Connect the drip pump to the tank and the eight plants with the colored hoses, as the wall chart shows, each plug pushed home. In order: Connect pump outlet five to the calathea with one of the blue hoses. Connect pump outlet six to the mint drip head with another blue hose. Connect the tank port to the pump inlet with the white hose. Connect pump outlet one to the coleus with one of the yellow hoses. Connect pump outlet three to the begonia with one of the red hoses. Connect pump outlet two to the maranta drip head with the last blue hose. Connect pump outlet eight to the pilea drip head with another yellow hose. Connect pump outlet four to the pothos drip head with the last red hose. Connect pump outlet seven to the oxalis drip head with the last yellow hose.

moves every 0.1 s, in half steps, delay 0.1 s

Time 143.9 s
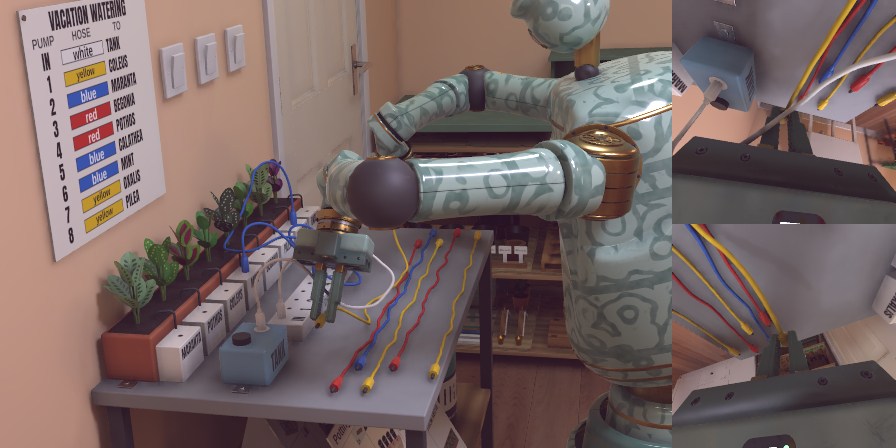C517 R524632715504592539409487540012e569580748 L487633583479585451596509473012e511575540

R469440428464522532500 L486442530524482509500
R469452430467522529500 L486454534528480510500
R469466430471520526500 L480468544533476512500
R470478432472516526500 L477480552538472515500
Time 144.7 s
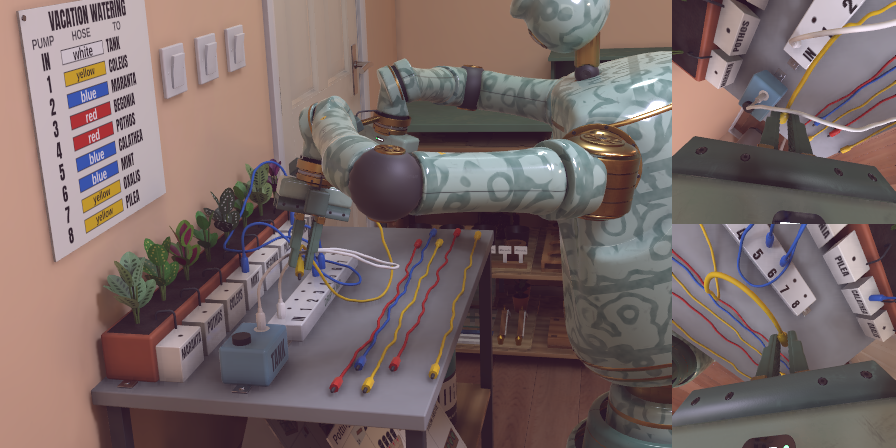C517 R512620687475597504430479568012e566580745 L479620601473595486594529517012e512574539

R472490433476514522500 L473488559544468520500
R473490435476514522500 L473488559546470519500
R472488433476516524500 L471488560546470519500
R471488434476516524500 L470486558546470519500
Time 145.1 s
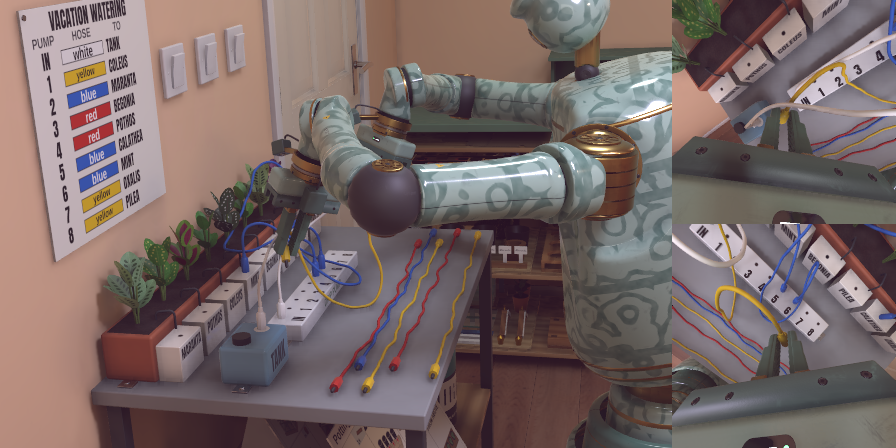C517 R506617673460591492441481579012e561584741 L473618613462592509583530547012e511579539

R471488436476514522500e478534476 L471486555546468519500
R472490438474514523500 L473490553545468517500
R472500444474516525500 L472504549543470518500
R471510455473518527500 L470520543543470518500
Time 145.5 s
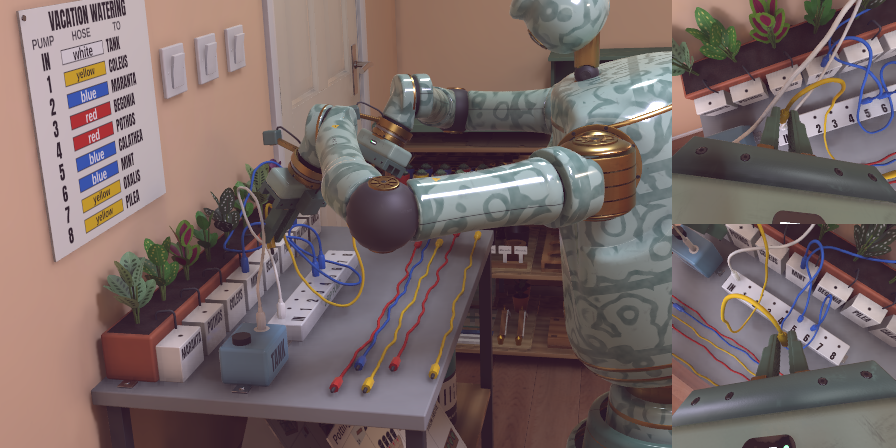C517 R499616659443580481454488588012e556592734 L465616626445579528564518575012e510587541

R471524469473518527500 L472542530542472518500
R473532481474516525500 L475556521537474518500
R480530490479512519500 L483550512527480512500
R488520495485508513500 L490534507519488507500
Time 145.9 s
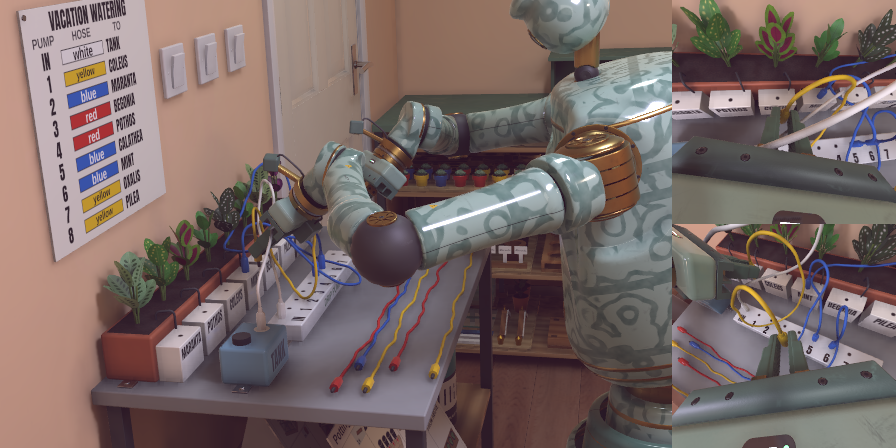C517 R493621654429566476465497594012e557602733 L460625630433566534548504587012e511596541

R494510500 L497516503509494503500
R498504501499502503500
hold
hold
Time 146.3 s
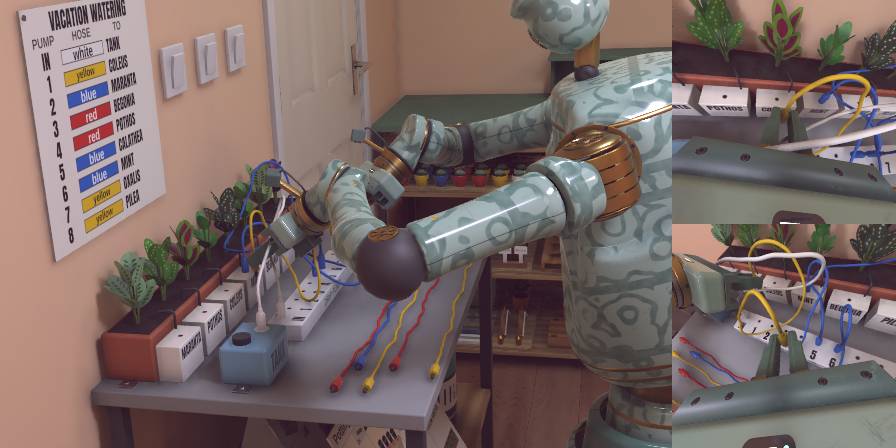C517 R492623654426562475468500595012e559608733 L459628631430562535545500589012e512601541

hold
hold
L502500499501500502500
hold
hold
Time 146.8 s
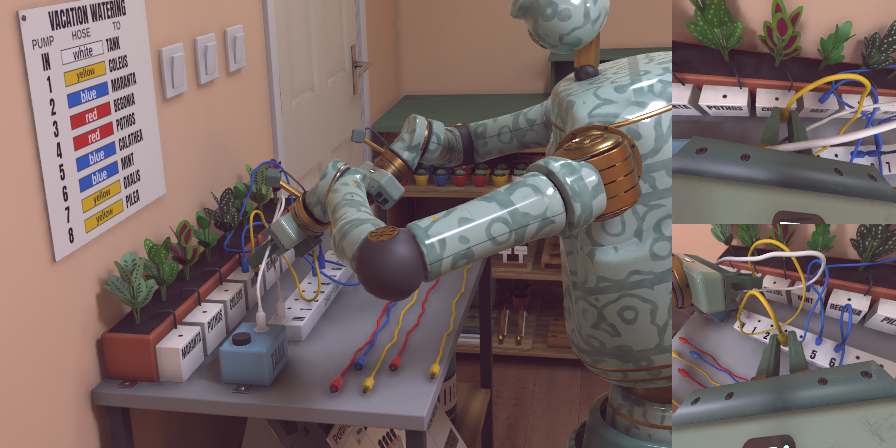C517 R492623654426562475468500595012e559608733 L459628631430562535545500589012e513601541

L500498500
hold
hold
L500498500
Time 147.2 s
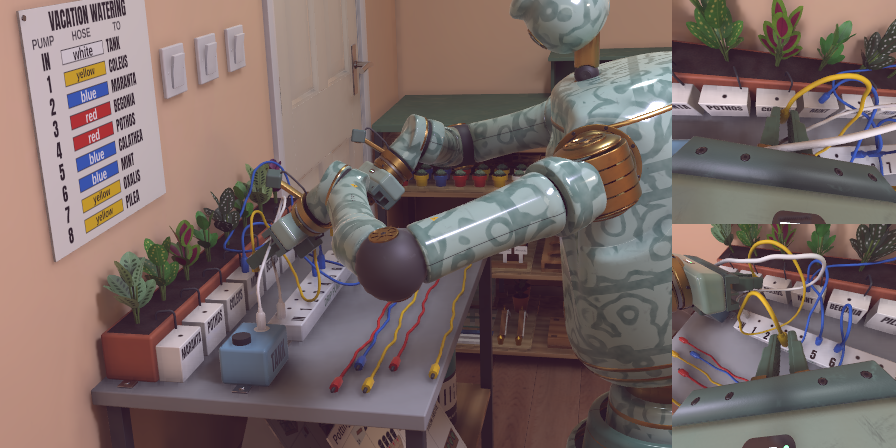C517 R492623654426562475468500595012e559608733 L459628631429561535545500589012e513601541

hold
hold
L500498500
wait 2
L490500503
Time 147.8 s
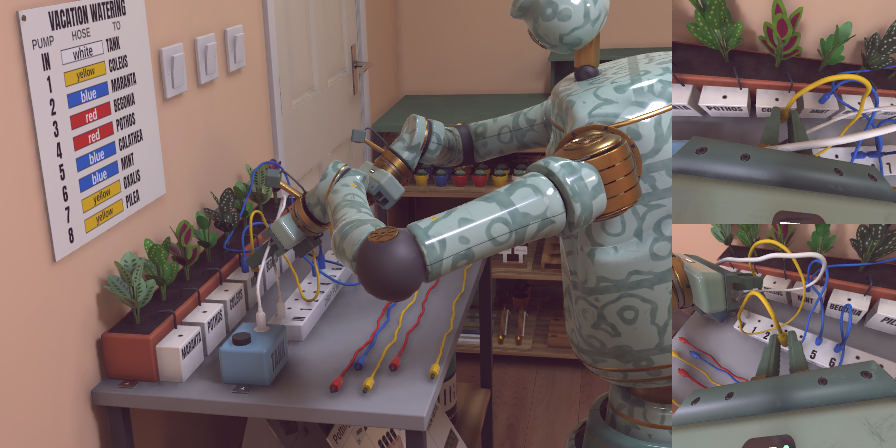C517 R492623654426562475468500595012e559608733 L459628631429561535545500589012e512601541

L479504507
L461510510
L451514511
L451516511
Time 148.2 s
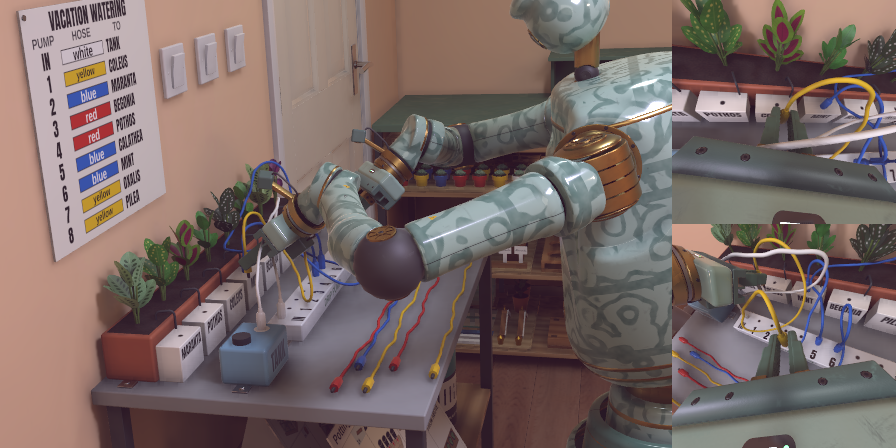C517 R492623654426562475468500595012e559608733 L453630632430562535545500589012e511602545

L461516510
L477514507
L490508503
hold
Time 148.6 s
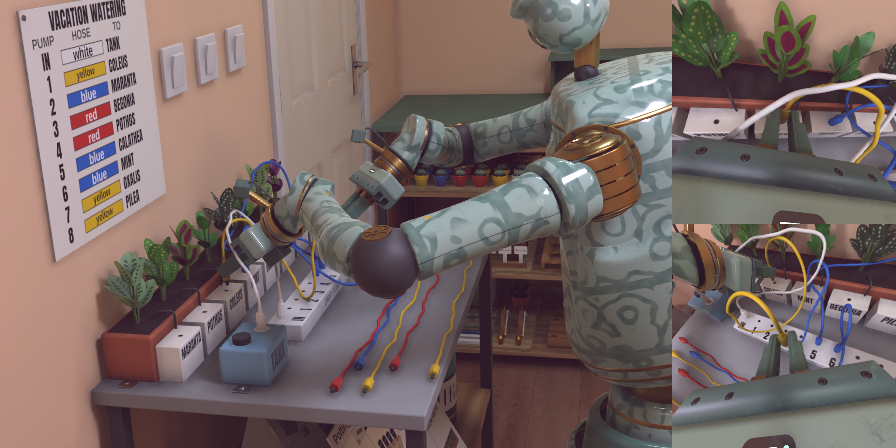C517 R492623654426562475468500595012e559608733 L446633634430562535545500589012e511603548

L502500499
hold
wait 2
L502500499
L501504497
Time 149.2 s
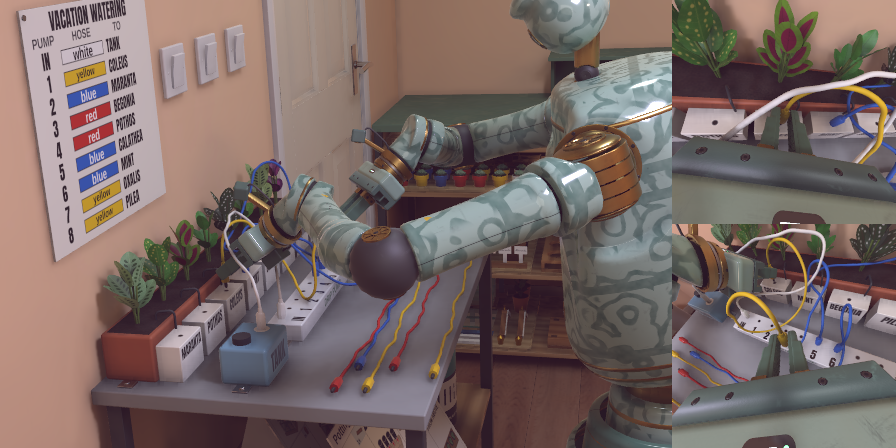C517 R492623654426562475468500595012e559608733 L445633634429561535545500589012e511603548

L501508497
L500510500
L500510500
L500510500
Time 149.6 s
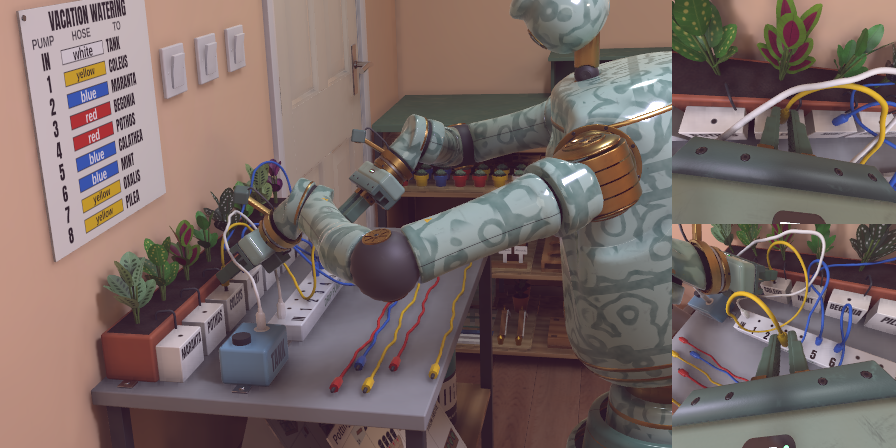C517 R492623654426562475468500595012e559608733 L445635634429561535545500589012e511604548

L502514499
L502516499
L502518499
L502520499
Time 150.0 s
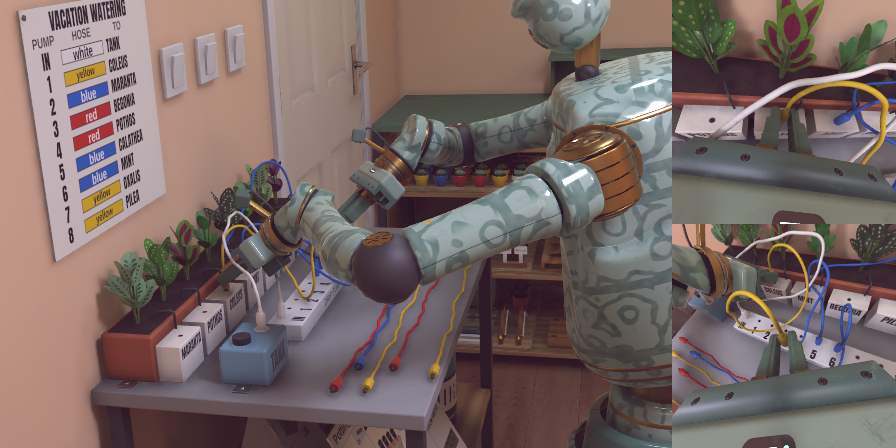C517 R492623654426562475468500595012e559608733 L445636634429560536545500590012e511605548

L502524499
L502528499
L502524499
L502528499
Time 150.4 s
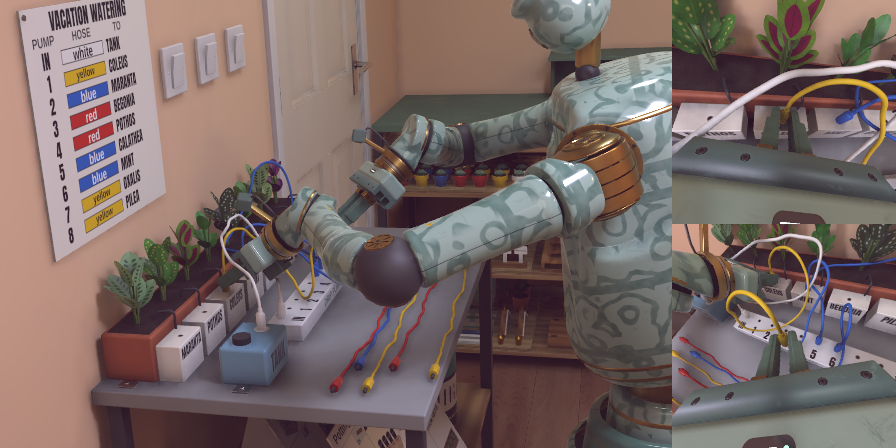C517 R492623654426562475468500595012e559608733 L445638634428559536545500590012e512606548

L502534499
L502538499
L498502501499500498500
hold
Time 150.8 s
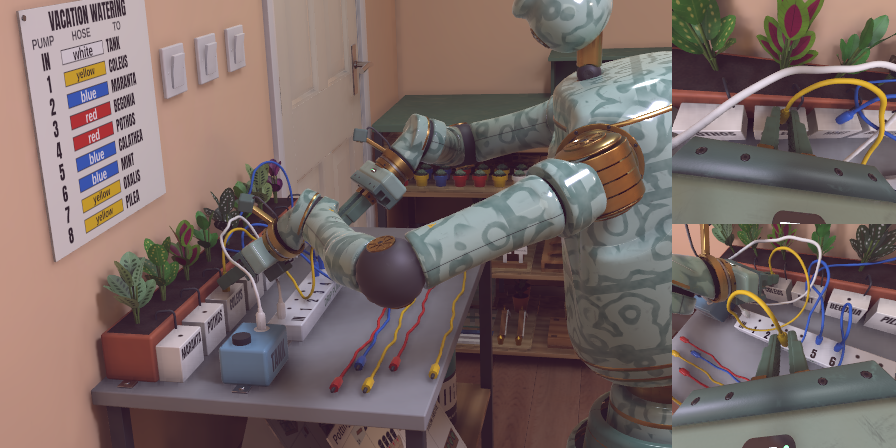C517 R493623654425562475468500595012e559608733 L445638634427558536545500590012e512607548

hold
hold
hold
hold
